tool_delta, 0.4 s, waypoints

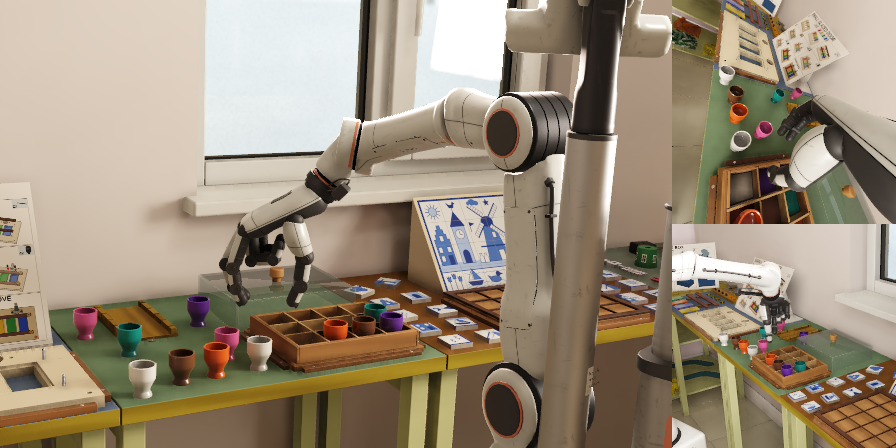R -93 498 1651, -1 100 0, -100 -1 8, 63, tips 21 25 177, 34 109 178, 9 108 178, -14 57 94, -30 56 84. Base. Camera 1382, 1 22 98, 100 -4 0

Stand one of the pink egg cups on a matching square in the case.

R537555521499500494500t500500500i500500500m500500500l500500500 B500500500
